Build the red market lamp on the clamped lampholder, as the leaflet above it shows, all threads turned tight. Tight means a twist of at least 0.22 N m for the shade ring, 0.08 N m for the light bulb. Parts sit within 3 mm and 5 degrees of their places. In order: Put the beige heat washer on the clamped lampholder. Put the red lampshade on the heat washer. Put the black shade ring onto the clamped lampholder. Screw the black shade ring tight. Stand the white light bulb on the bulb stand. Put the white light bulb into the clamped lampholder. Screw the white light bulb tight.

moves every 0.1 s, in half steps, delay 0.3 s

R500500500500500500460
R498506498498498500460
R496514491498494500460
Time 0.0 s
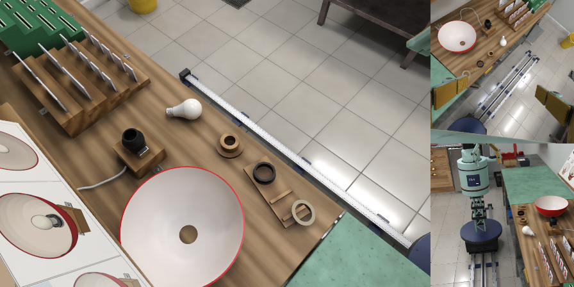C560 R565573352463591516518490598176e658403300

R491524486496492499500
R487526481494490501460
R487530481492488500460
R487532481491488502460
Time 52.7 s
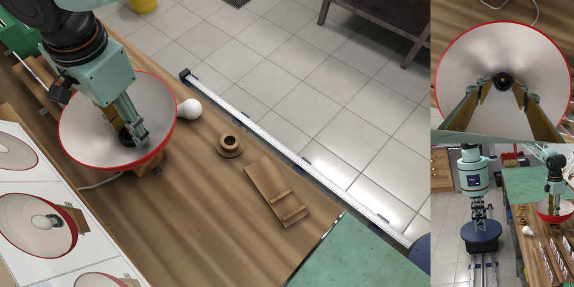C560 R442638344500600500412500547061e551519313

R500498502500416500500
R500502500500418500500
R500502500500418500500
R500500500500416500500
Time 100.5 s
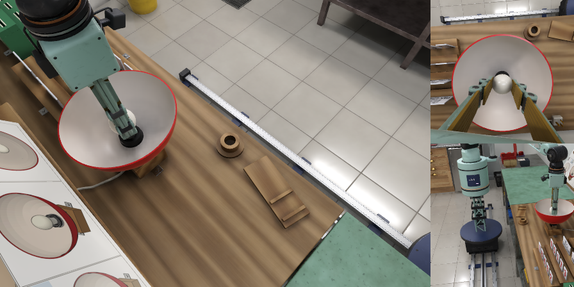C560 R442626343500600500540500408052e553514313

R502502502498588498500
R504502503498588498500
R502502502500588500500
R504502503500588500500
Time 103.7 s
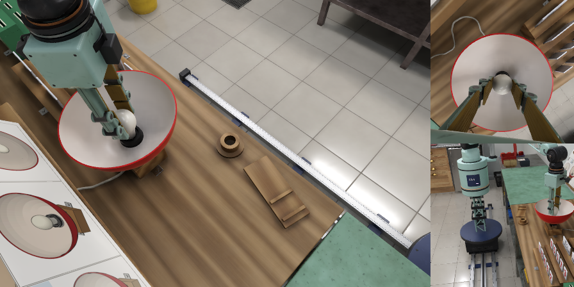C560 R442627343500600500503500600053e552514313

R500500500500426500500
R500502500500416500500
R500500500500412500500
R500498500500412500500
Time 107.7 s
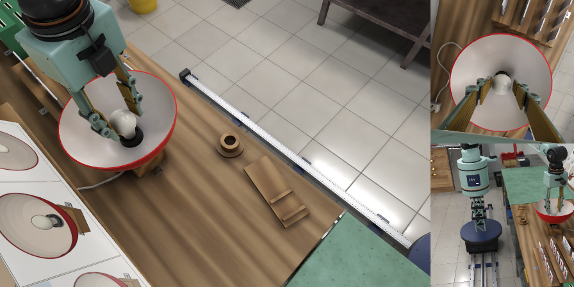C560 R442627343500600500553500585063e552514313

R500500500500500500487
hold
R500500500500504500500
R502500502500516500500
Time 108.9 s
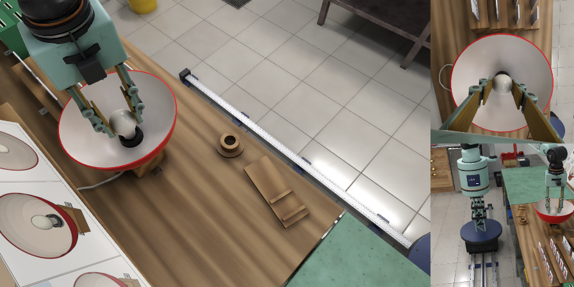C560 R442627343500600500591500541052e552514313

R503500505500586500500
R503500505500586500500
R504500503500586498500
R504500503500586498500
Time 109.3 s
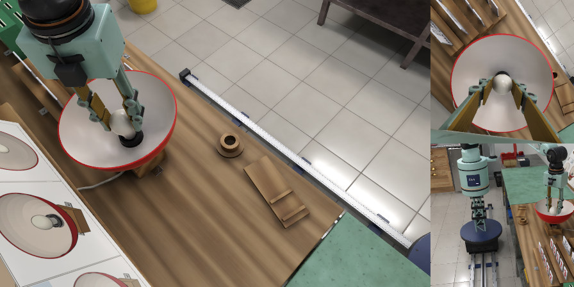C560 R442627343500600500598500481052e552514313

R504500503500586500500
R504500503500586500500
R504500503500586500500
R504500503500586498500
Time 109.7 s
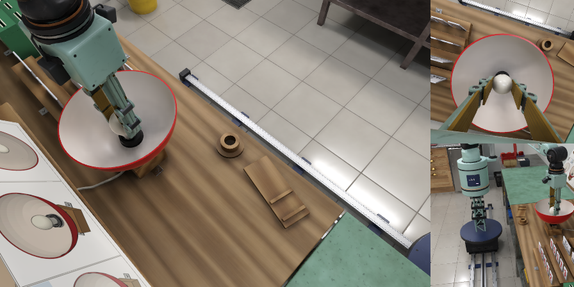C560 R442627343500600500575500434052e552515313

R504500503500586498500
R504500503500586498500
R504500503500586500500
R504500503500586500500
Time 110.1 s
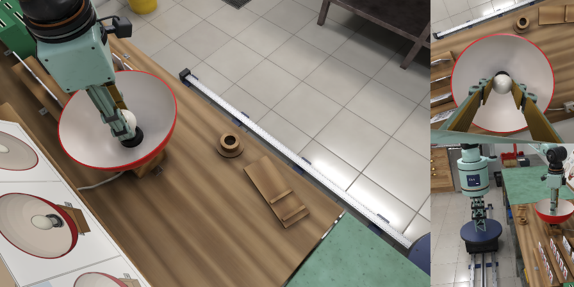C560 R442627343500600500516500401052e552514313

R504500503500586500500
R504500503500586500500
R504500503500586500500
R504500503498586500500
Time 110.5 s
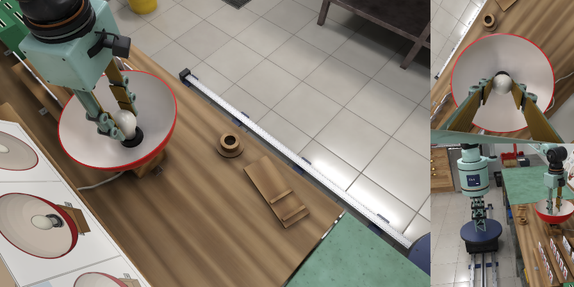C560 R442627343500600500457500410052e552514313

R504500503498586500500
R504500503500586500500
R502500502500586500500
R502500502500586500500
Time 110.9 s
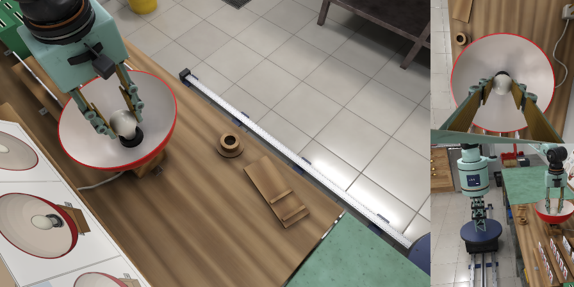C560 R442627343500600500413500450052e552514313

R504500503500586500500
R504500503500586500500
R502500502500586500500
R502502502500586500500
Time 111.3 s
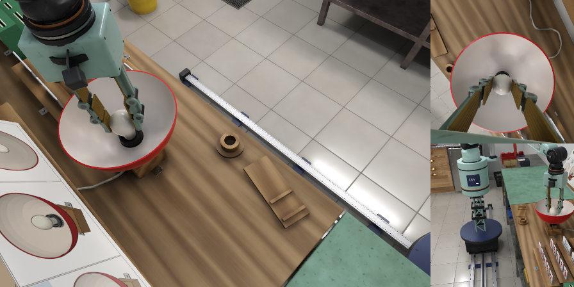C560 R442627343500600500400500508052e552514313

R502500502500586500500
R502500500500576500500
R500500500500560500500
R498500500500544500500
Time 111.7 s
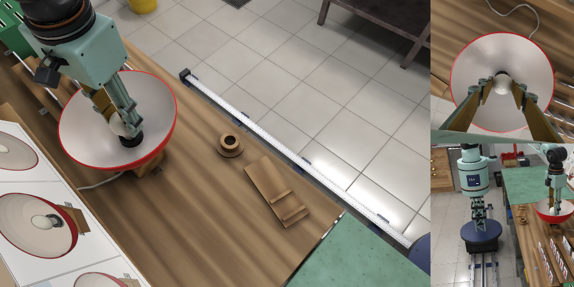C560 R442628344500600500422500563055e553514313

R498500500500534500500
R498500500500526500500
R500500502500518500500
hold
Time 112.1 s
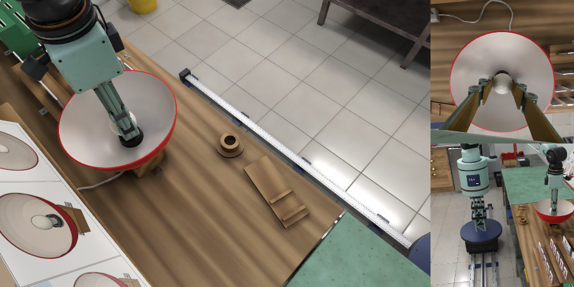C560 R442628343500600500451500587054e552514313

hold
hold
R500500502500504500512
hold
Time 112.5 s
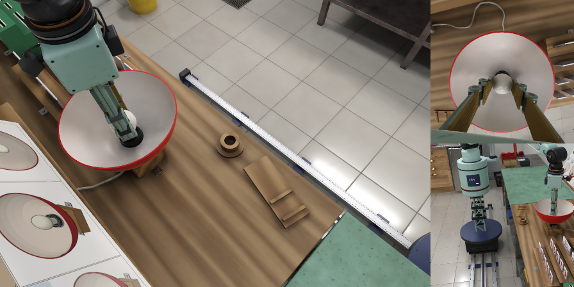C560 R442628343500600500459500591054e552514313

hold
hold
hold
hold
hold
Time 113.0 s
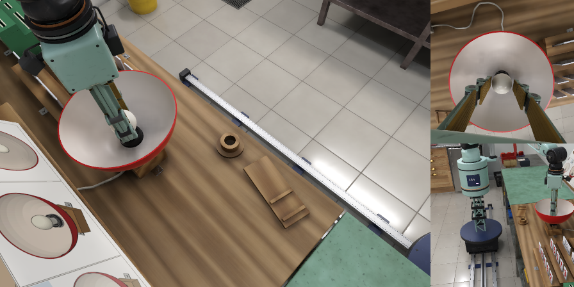C560 R442628344500600500461500592066e552514313

hold
R500474498498498502524
R500450498495496505500
R502444502488492518500
R505464507481490527500
R516472511477490534500
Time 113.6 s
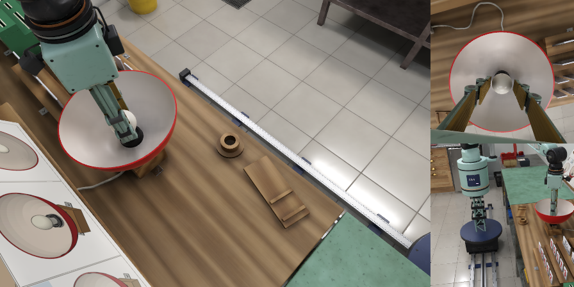C560 R442625343499600499460500592070e554510314

R522466512480494539500
R532456512484498540500
R544450513488502538500
R555450509491506535500
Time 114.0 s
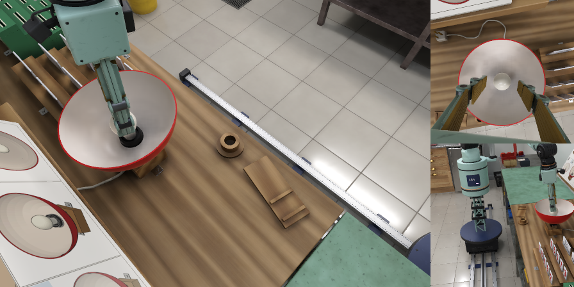C560 R443618345481597487454503589090e565487321

R568450505494508529500
R576454498495510524500
R578460497497508518500
R577464493498506512500
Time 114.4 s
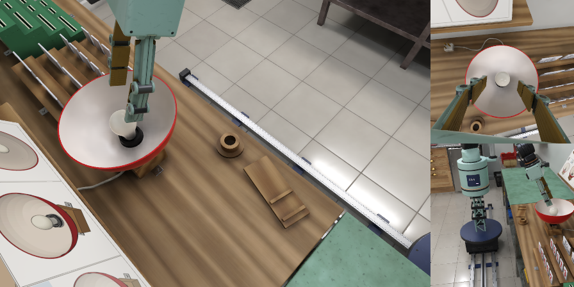C560 R453608346456588482456496590090e581463324

R566472495499504506500
R552480496
R529488498
hold
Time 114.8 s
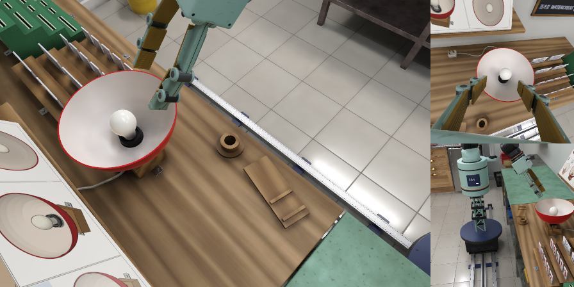C560 R468600346443581485463491592090e594448323

hold
hold
hold
hold
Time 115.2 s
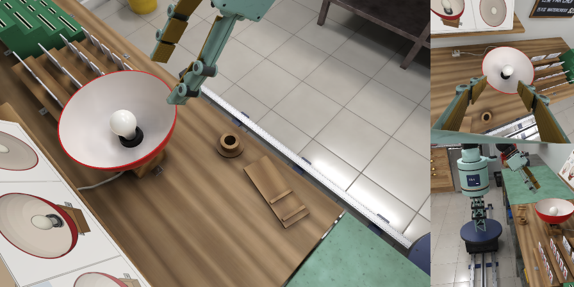C560 R474597346443581485463492593090e597445323

hold
hold
hold
hold
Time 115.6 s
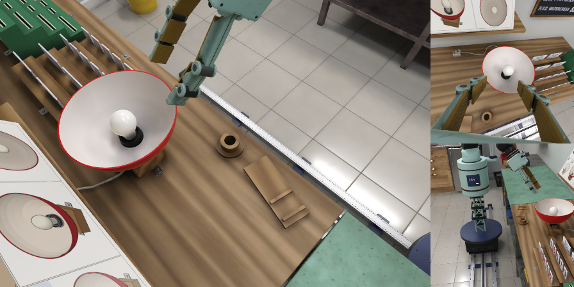C560 R474597346443581484463492593090e597445323

hold
hold
hold
hold
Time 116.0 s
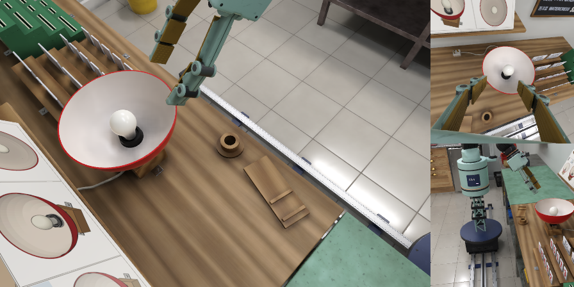C560 R474597346443581484463492593090e597445323

hold
hold
hold
hold
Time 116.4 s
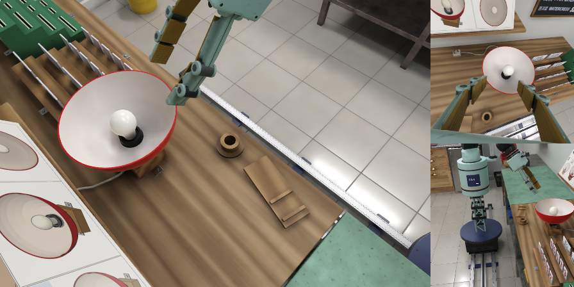C560 R474597346443581484463492593090e597445323

done
